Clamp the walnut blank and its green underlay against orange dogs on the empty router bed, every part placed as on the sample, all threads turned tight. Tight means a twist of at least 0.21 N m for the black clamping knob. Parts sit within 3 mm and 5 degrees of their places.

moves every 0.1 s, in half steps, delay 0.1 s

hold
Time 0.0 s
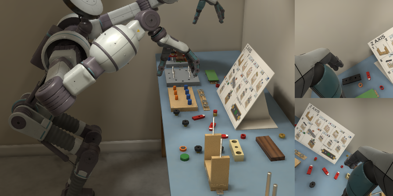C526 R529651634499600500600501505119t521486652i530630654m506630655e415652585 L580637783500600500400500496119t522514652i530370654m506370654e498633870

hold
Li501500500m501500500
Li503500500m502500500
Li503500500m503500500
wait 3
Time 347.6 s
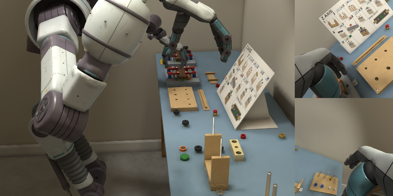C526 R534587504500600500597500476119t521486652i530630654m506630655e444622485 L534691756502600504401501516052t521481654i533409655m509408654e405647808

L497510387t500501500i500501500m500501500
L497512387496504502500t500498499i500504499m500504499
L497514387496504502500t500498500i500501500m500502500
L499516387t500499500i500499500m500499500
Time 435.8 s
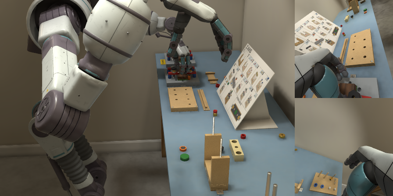C526 R535587504500600500597500476119t521486652i530630654m506630655e444622485 L543702771499600500448500586040t513474653i534414655m509413655e423634815

L453500487t508491499
L454502516t506497500
L466502539t506503501
L489504549t503507501
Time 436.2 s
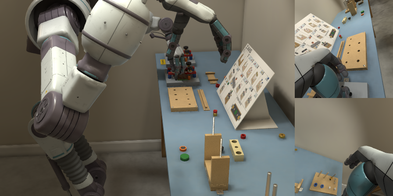C526 R534587504500600501597500476119t521486652i530630654m506630655e444622485 L534701772500600500448500585026t525459651i534414655m509413655e416627818

L511504551t498511502
L535502535t494511502
L549502515t490510501
L551504487t490501500
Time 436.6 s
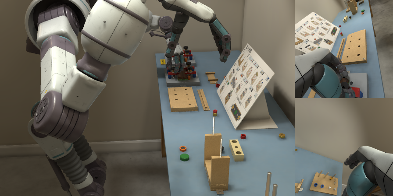C526 R534587504500600500597500476119t521486652i530630654m506630655e444622485 L538701779500600500447500585047t528480654i534414655m509413655e419629817

L542502462t490492499
L517500447t494487499
L491498447t501485499
L467498467t506488499
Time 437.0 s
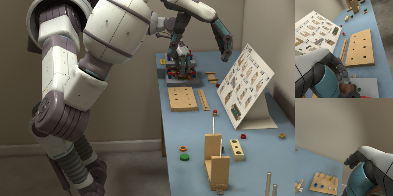C526 R535587504500600500597500476119t521486652i530630654m506630655e444622485 L543702771499600500448500586038t512472653i534414655m509413655e424633816

L453500489t508493500e464458515
L454502518t507499500
L466502539t506504501
L487504549t504508501
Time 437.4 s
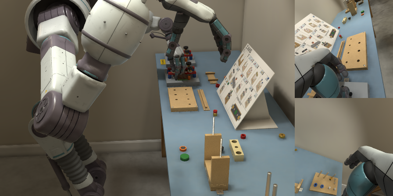C526 R534587504500600501597500476119t521486652i530630654m506630655e444622485 L534701772500600500448500585025t524459651i534414655m509413655e417625818

L509504551t499512502
L510498545t495512502
L503494536t491510502
L498496520t491504501
